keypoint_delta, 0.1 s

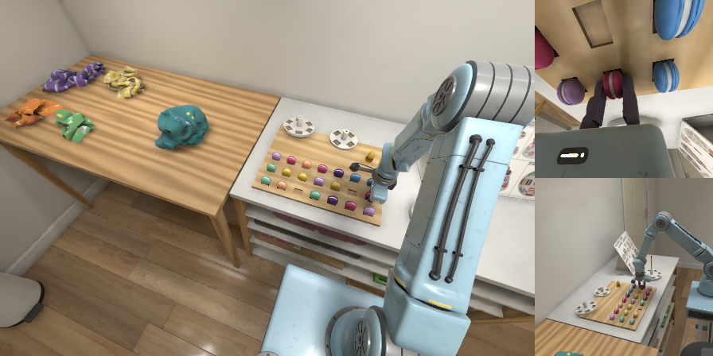R 370 682 416, 1 100 0, 34 0 94, 24. Base. Camera 712, 0 82 57, 100 0 0

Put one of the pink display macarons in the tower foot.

R500492500502500505498500495 B500500500
